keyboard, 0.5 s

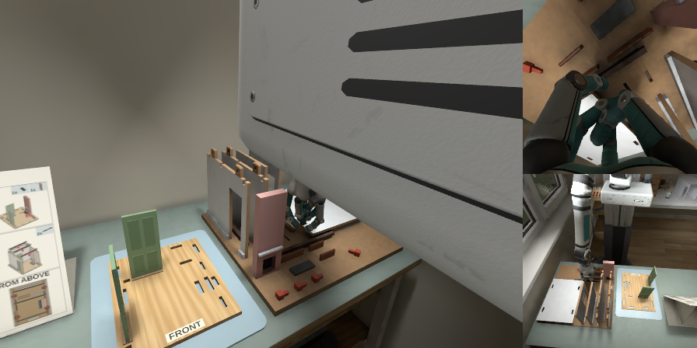R 135 376 604, 0 100 -1, -53 1 85, 22, tips 0 -16 145, -20 7 92, 12 16 147, -12 17 146, 14 4 119. Base. Camera 469, 2 36 93, 100 -5 0

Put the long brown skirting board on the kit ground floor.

> f33 x1 thumb 0 1 -1
